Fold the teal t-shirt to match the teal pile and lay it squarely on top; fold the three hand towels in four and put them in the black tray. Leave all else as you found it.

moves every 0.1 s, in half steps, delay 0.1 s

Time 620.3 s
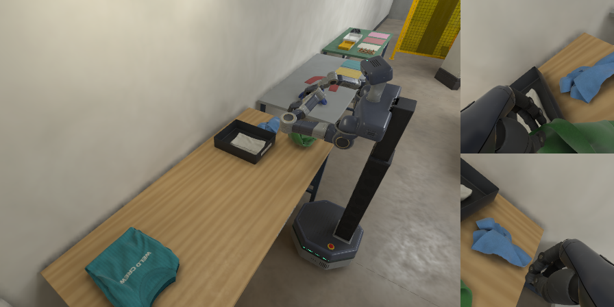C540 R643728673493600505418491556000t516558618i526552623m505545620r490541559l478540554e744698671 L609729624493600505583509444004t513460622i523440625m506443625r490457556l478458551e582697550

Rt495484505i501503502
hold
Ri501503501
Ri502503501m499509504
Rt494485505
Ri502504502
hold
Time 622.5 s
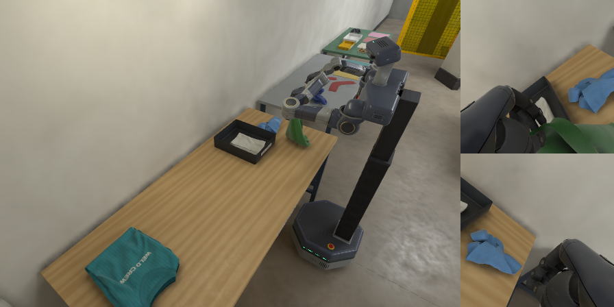C540 R643702673493600505418491556000t513547620i522547624m502550623r490540561l480539555e743674671 L609704624493600505583509444004t513460622i523440625m506443625r490457556l478458551e583672550

R500458497t500491502i501504502m501504502l500500498e496460502 L500458497e500460500
R501460496r500501498l500501499e497464500 L501460496e500464500
R501458496t500495501m500502500r499502500e497460500 L501458496e500460500
R502452497t502510496i498494497m500495497r500501501l500501501e497454500 L502454497e500456500
R502456497t504525489i496486493m500487493e497458500 L501456496e500458500
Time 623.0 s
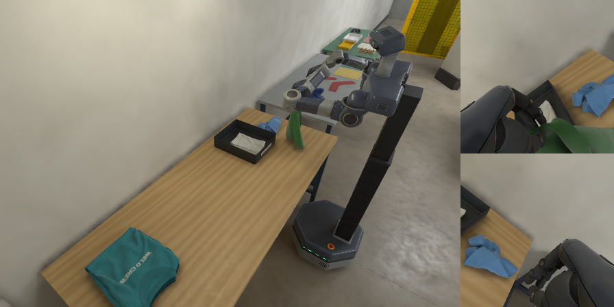C540 R643692673493600505418491556000t513538621i525550626m505554625r490541558l479540553e743663671 L609693624493600505583509444004t513460622i523440625m506443625r490457556l478458551e583661550

R501456496t505531483i495484491m500484491r500501499l500501500e496458502 L501454496e500458500
R501460496t504520490i495492496m501490495r500501497l500501498e496460502 L500460497e500460500
R500462497t501507497i498496499m501496498e496462502 L500462497e502462501
R500468497t500498501i500498500m500499500r500501498l500501498e497468500 L501466496e500468500
R501462496t498490503i500502501m501503502r499501498l500501498e497464500 L501462496e500464500
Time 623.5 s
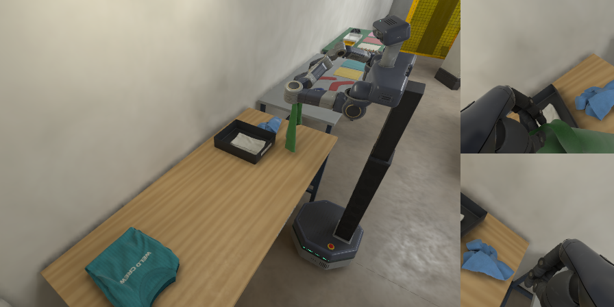C540 R643680673493600505418491556000t516552617i525545624m505548622r490542557l478541552e743651671 L609681624493600505583509444004t513460622i523440625m506443625r490457556l478458551e583649550

R501456496t497487504i500504501m501505503r499501498e497458500 L502458497e500458500
R502454497r500500501l500500501e497456500 L502456497e500456500
R502458497r500499503l501499503e497458500 L501456496e500458500
R501462496t497489503i501502501r500499504l501498503e499460502 L501462496e500462500
R501470496i501502501r500499503l501499503e497468500 L500472497e500468500
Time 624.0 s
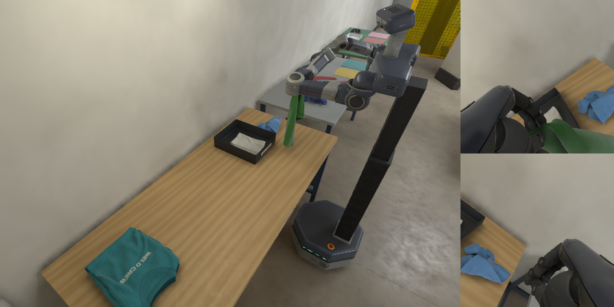C540 R643668674493600505418491556000t516549618i525549625m505549623r490543557l478542551e743640671 L609670624493600505583509444004t513460622i523440625m506443625r490457556l478458551e583638550

R500480497m500504502 L500480497e500478500
R500488497t499500500i499498499m500499499r500499501l500500501 L501488496e502490501
Rt502517494i496490496m499492495 Le502498501
Rt505530486i494485493m499485491r500500499
Rt505529484i496488493m499485491r500501498l501500498
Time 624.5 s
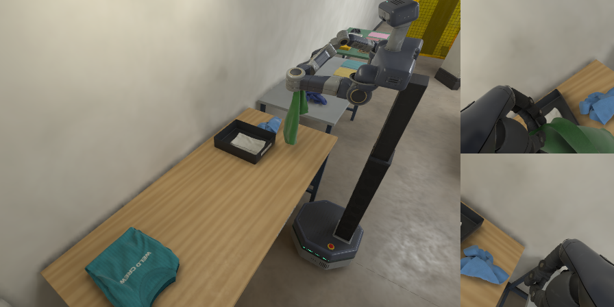C540 R643664674493600505418491556000t513542620i524545624m505551623r490541560l478541554e744635671 L609666624493600505583509444004t513460622i523440625m506443625r490457556l478458551e582633550

Rt504519490i499492496m499490494r500501497l501501498
Rt505511495i504497499m498493496l500501498
Rt504502499i504502501m501497498r500501497l500501498
Rt500491503i502507503m503502502 B500502500
Rt499489503i502506502m502503501l500501498 B501509500
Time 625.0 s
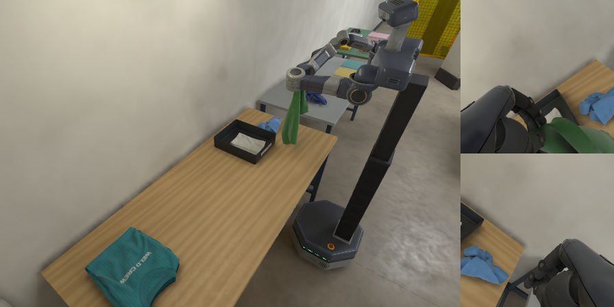C540 R643664674493600505418491556000t514549618i524544623m503550623r490542557l478542552e744635671 L609665624493600505583509444004t513460622i523440625m506443625r490457556l478458551e582633550

Rt498490503m501502501r500500501l500500501 B501518500
Rr500499503l501499503 B501527500
R494496485t502513496i497493498m499493497r500499504l501498503 B502535500
Rt504528487i495486494m499486492r500499502 B503542501
Rt505531483i494485492m499485490r500500499l500500499 B503548501
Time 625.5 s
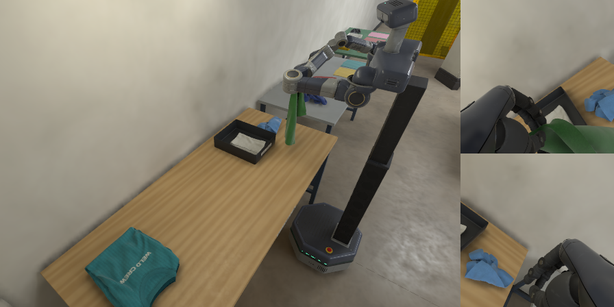C540 R636664665492600504418491556000t513541620i526548625m505551624r490542558l479541553e736634662 L602665615493600505583509444004t513460622i523440625m506443625r490457556l478458551e575633540

Rt503518490i496492496m498489493r500501497l500501498 B503554500
Rt501510495i498497499m496493497 B503559500
Rt501501499i500500501m496497499r499501498l500501498 B504563501
Rt499493502i500504502m497501501r499501498l500501498 B504565501
Rt500491502i501505501m500502501l500501499 B504567500
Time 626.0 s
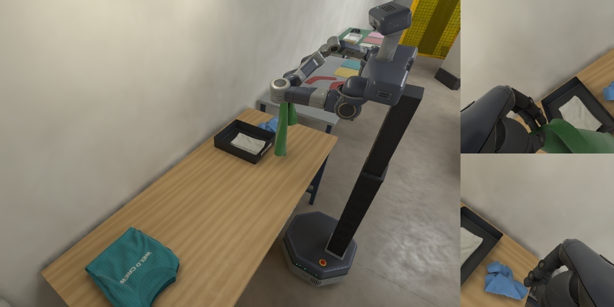C540 R617664640492600504417491556000t514547619i525546624m505551624r490543556l478542551e717635637 L583665590493600505583509444004t513460622i523440625m506443625r490457556l478458551e556633516

Rr500500501l501499501 B504567500
Ri501502501r500499503l501499503 B504566501
Rt502513495i498493498m500493496r500499504l501498504 B503564501
Rt504528487i495485493m499485491l500499502 B503561500
Rt505531484i494484491m499484490r500500499l500500499 B504556500
